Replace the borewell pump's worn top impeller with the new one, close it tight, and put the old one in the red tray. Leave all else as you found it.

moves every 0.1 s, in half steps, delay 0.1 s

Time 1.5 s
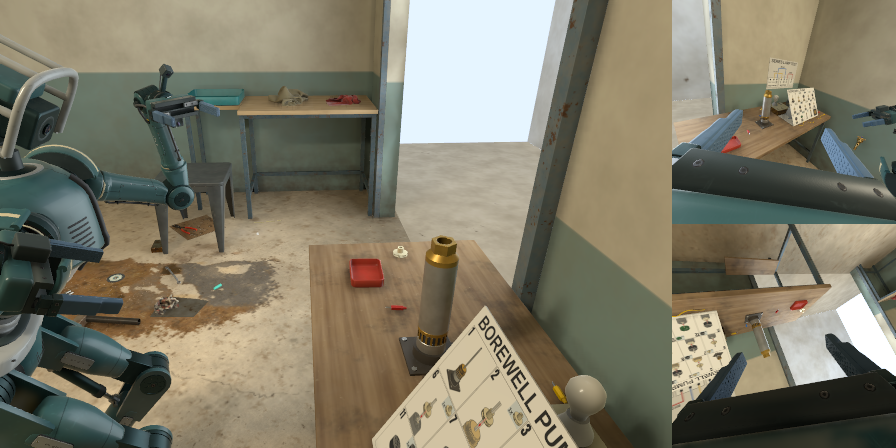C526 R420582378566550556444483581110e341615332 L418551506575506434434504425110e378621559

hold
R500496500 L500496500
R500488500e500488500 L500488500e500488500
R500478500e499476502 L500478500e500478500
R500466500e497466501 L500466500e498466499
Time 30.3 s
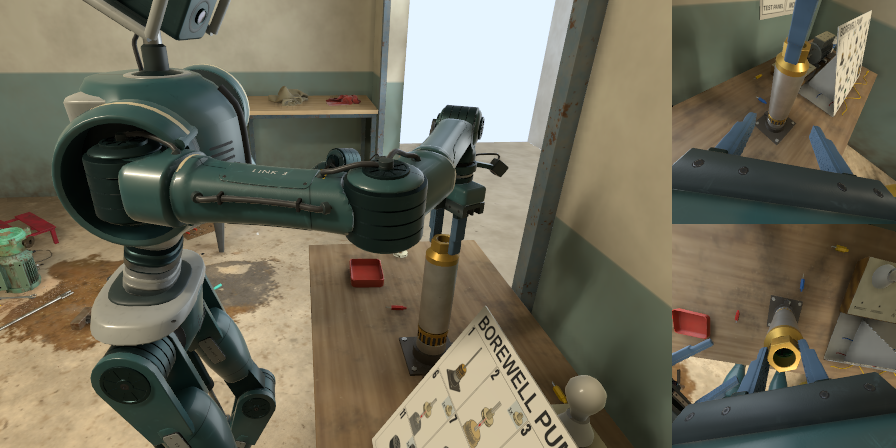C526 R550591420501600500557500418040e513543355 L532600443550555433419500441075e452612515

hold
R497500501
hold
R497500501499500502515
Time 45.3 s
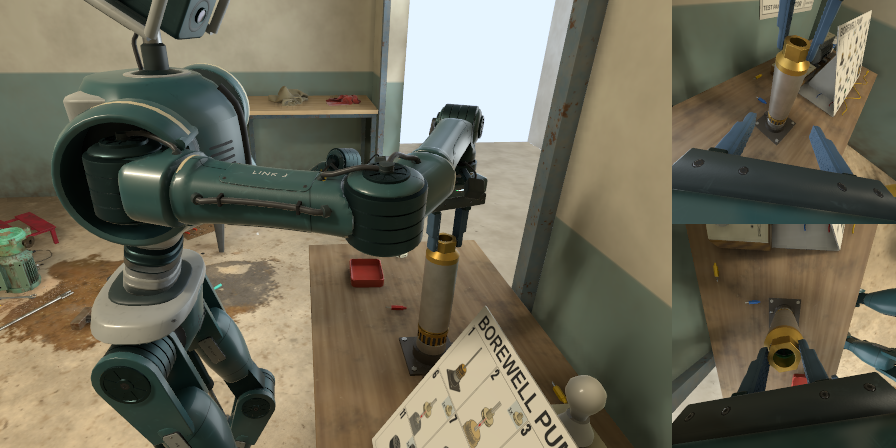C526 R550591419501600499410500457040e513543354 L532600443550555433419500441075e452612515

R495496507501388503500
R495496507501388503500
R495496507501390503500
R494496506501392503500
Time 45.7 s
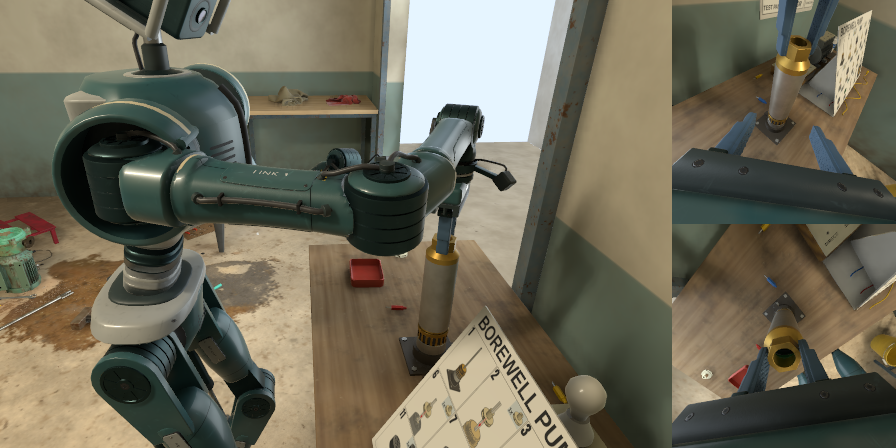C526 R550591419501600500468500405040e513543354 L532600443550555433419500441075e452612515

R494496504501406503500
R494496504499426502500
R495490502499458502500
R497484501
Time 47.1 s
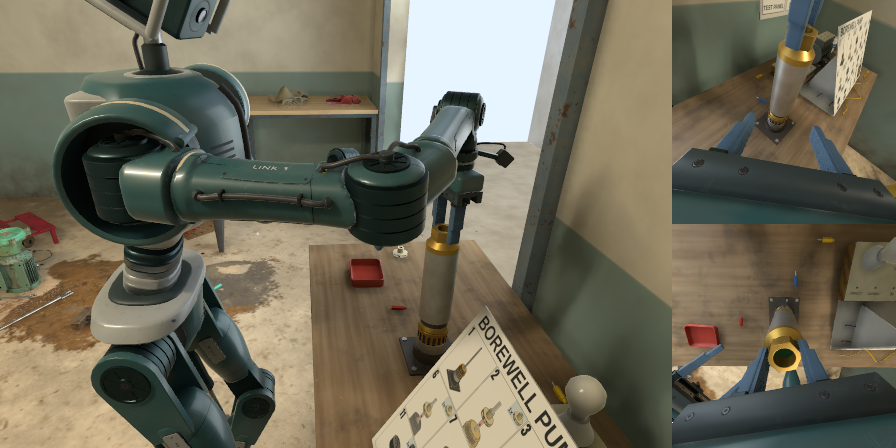C526 R549585420500600499531499405040e513540355 L532600443550555433419500441075e452612515

R498422499
R498424499e494452504
R498430499e492442506
R500430500e489440507
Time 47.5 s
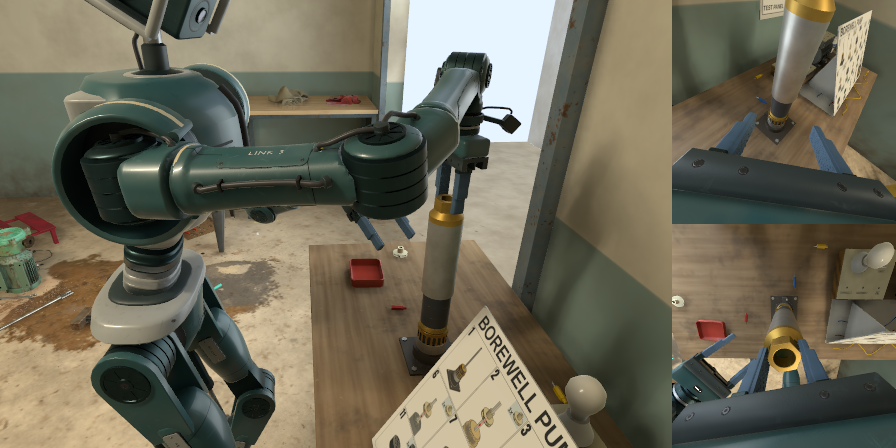C526 R549568420500600500531500405040e512529357 L532600443550555433419500441075e452612515

R500428500e488438511
R500428500e488448511
R500430500e486450510
R498436499e485452512
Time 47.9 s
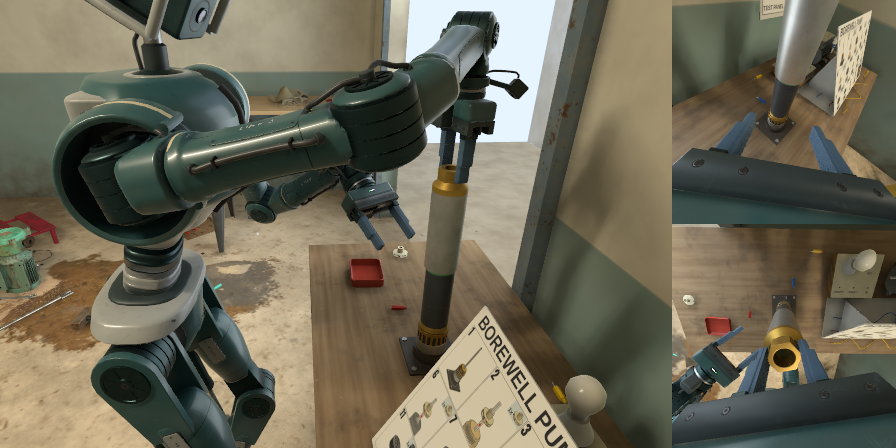C526 R549556420500600500531500405040e510520359 L532600443550555433419500441075e452612515

R499442496e485460507
R502458484e489476496
R502476469e488480481
R505488444e483482458
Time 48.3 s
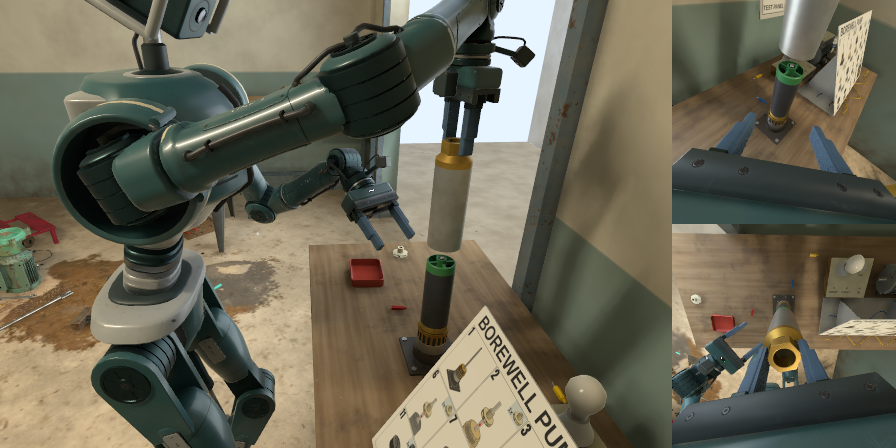C526 R549546419500600500531500405040e508513360 L532600443550555433419500441075e452612515

R505492425e482492443
R506492409e480502431
R509496401e478508431
R508494405e477506439
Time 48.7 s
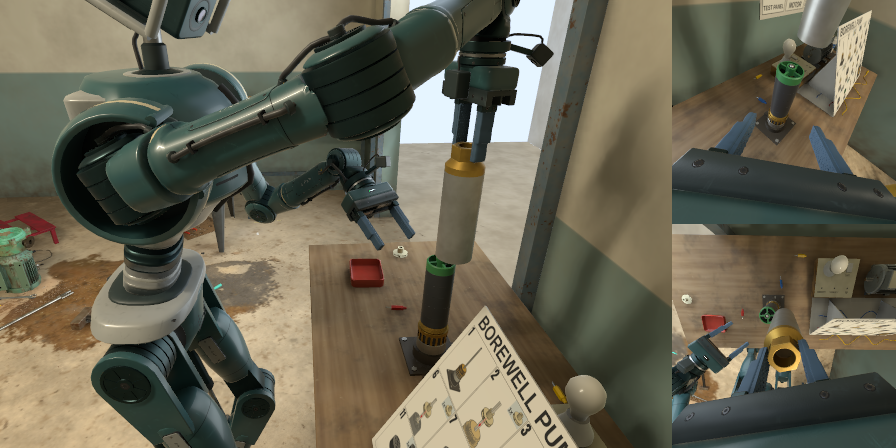C526 R550545404500600500531500405040e504511349 L532600443550555432419500441075e452611515

R506494417e478508448
R503492442e485506465
R501494466e490504480
R500494487e494500492
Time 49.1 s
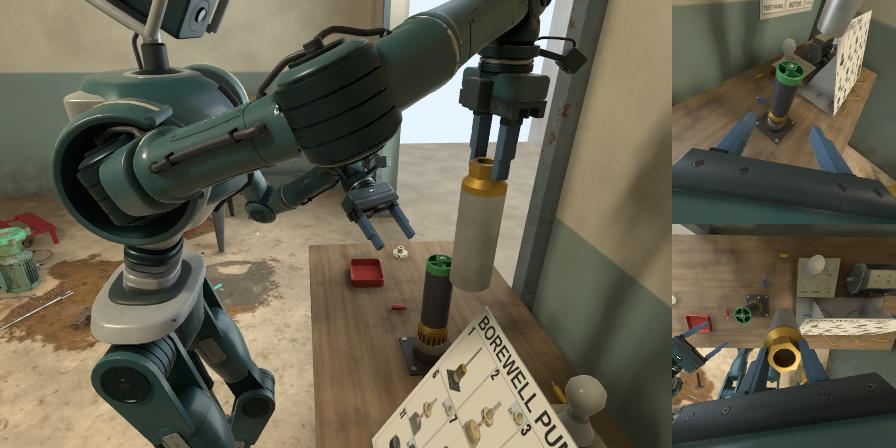C526 R552545387500600500531500405040e500513338 L532600443550555433419500441075e452611515

Re498498499
hold
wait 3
R497492501
hold
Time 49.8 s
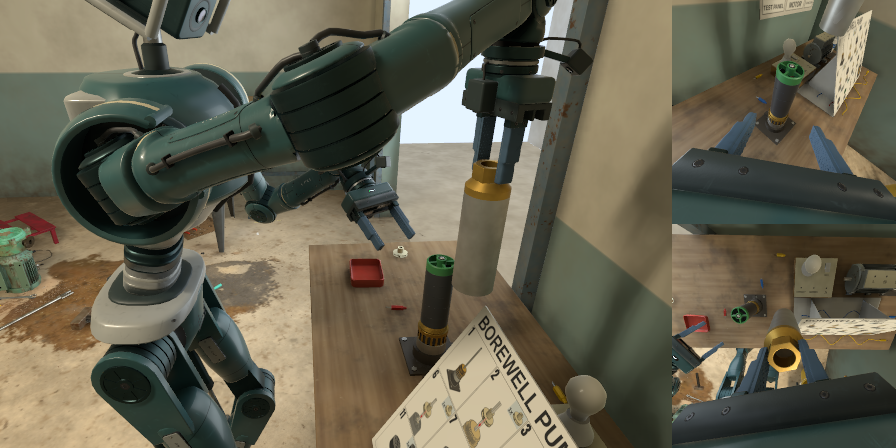C526 R552545385500600500531500405040e500514337 L532600443550555433419500441075e452612515

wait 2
L505502493500502500497
L513504481
L529506466502502501500
L541510451504504501500
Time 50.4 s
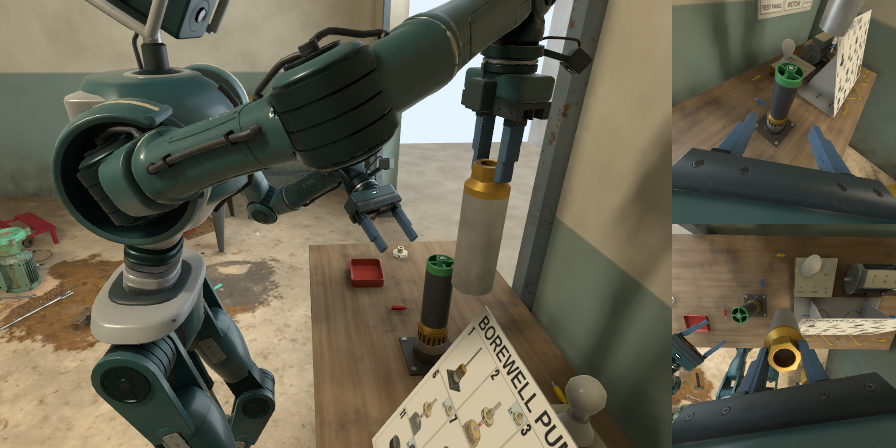C526 R552545385500600500531500405040e500513337 L535601439549555432419500442072e456611513

L548512443504504501500
L548512443501504503496
L539510450502504501500
L530510457
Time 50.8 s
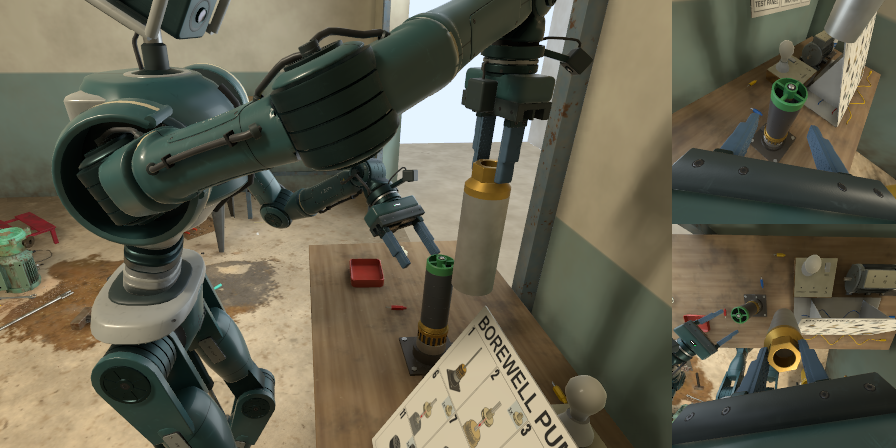C526 R552545385500600500531500405040e500513337 L545604427545557432417500445068e466609503

L526508462
L525506464
L521504469
L514504477
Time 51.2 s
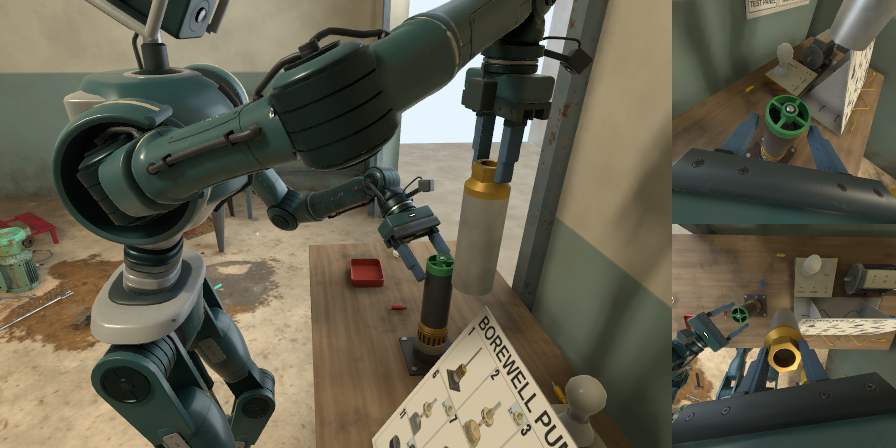C526 R552545385500600500531500405040e500513337 L549605420545557432417500445068e470608499

L508502488
hold
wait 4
L497498503
hold
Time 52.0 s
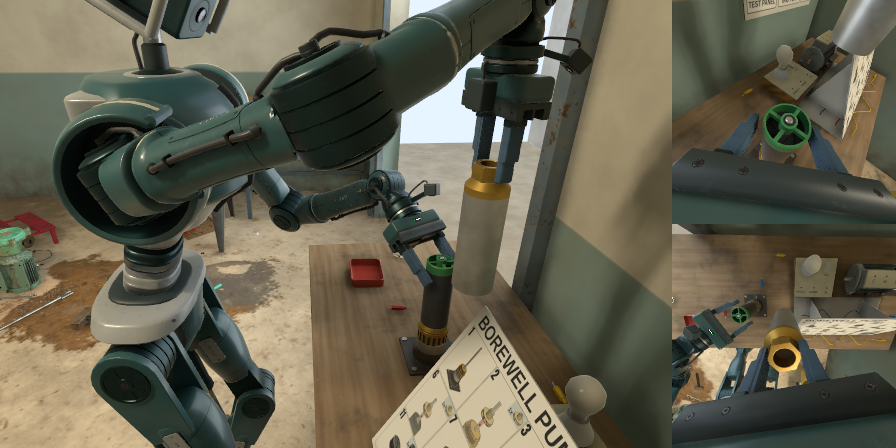C526 R552545385500600500531500405040e500513337 L551606418546557432417500445068e472608496

L499500502
L500500500
hold
L498498499500500500460
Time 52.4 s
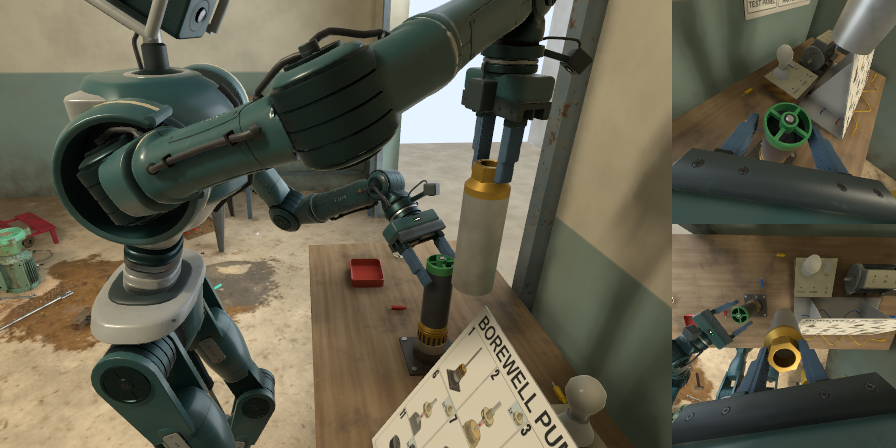C526 R552545385500600500531500405040e500513337 L551606418546557432417500445068e472608496

L498498499500500500460
L500500500500500500460
L500500500500500500460
L499500502500500500490
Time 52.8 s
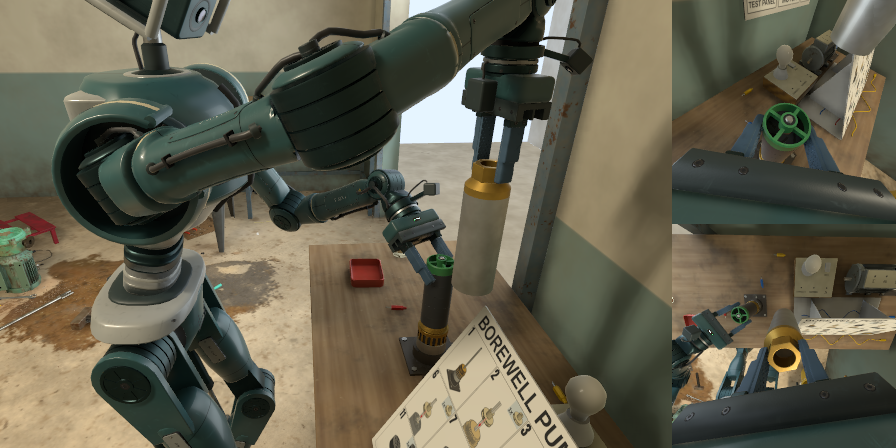C526 R552545385500600500531500405040e500513337 L551606418545557432417500445053e472608496

L499500502500500500490
L499500502500500500490
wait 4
L498488499
L498476499e507498492
L500456500
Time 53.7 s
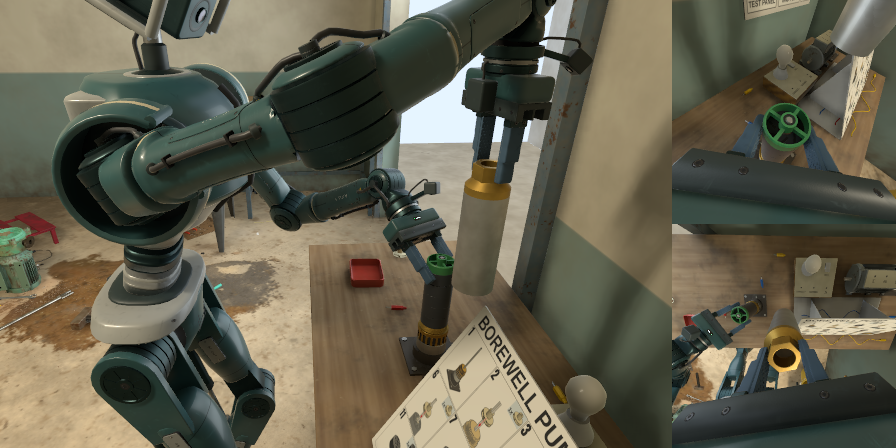C526 R552545385500600500531500405040e500513337 L551604418545558432417500445052e472607496

L499446502
L497440501
L496446501
L487460502
